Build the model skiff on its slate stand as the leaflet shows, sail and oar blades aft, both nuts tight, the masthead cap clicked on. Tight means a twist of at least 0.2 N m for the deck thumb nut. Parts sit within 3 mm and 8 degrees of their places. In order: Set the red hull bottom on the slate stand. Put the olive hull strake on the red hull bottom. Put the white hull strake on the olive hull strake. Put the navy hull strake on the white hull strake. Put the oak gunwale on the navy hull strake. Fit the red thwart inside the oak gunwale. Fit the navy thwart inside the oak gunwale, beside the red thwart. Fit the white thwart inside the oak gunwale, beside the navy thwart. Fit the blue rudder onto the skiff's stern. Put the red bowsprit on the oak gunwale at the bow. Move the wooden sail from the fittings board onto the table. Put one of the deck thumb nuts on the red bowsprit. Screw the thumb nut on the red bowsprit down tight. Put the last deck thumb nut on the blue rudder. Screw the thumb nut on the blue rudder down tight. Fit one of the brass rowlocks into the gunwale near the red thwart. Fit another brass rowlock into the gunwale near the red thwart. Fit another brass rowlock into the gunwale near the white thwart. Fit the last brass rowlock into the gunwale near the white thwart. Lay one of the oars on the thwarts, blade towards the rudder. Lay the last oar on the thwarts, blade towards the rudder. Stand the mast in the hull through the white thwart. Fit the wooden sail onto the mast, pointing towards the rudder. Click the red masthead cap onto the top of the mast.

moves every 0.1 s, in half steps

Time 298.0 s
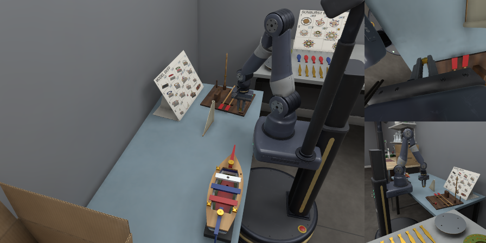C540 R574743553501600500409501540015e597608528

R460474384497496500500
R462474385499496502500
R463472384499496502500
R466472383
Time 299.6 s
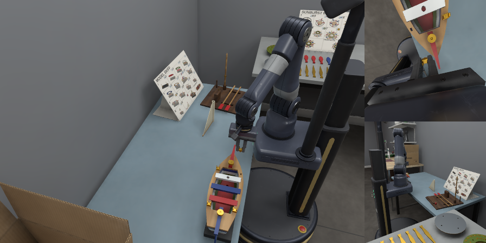C540 R556720451500600501405500531015e603605496

R494510394
R495536411497498500500
R496552441
R497550473
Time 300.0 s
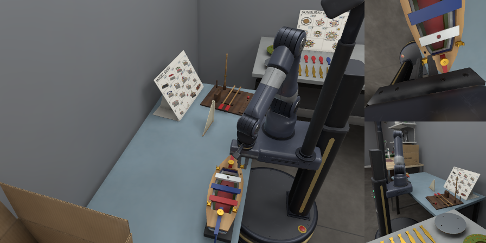C540 R555728435500600501404500529015e594610482

R498536493
R498520499
hold
hold
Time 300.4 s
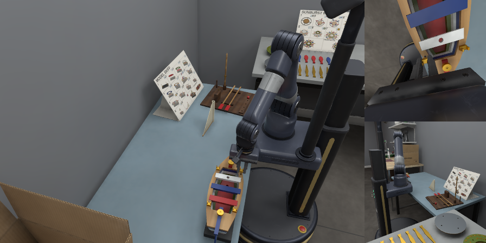C540 R555732434500600500404500529015e592611479

hold
R502500501
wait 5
R500504503
R500510503
R500510503
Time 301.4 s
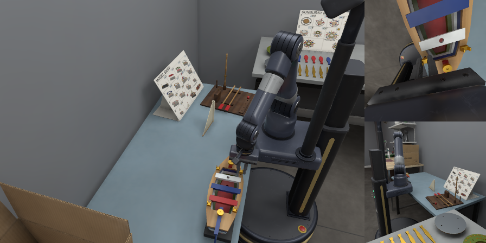C540 R555734434500600500404500529015e591612478

R500508503500498500500
R502512501
R502516501500500500500
hold
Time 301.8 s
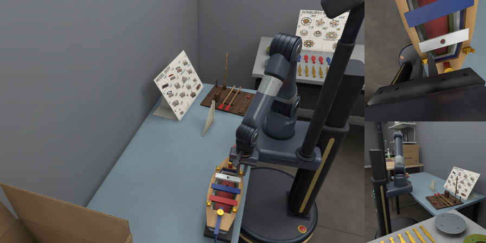C540 R555737434500600500404500529015e590613476

R500502503
hold
hold
R502500501500500500511
hold
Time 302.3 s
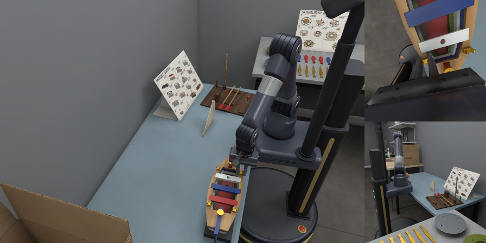C540 R555737434500600500404500529021e589613476

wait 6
R500498503
hold
R502500504
hold
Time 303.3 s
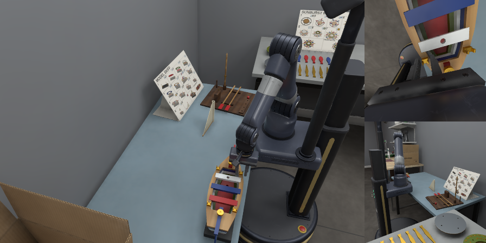C540 R555737434500600500404500529026e589613476

hold
R500478500
R500456506
R502440531
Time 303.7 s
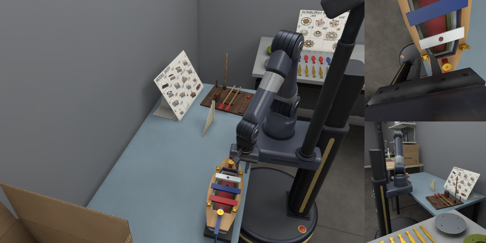C540 R555731435500600500404500529026e592611479

R504438559500502500500
R505464589
R507496612500504500500
R509514624
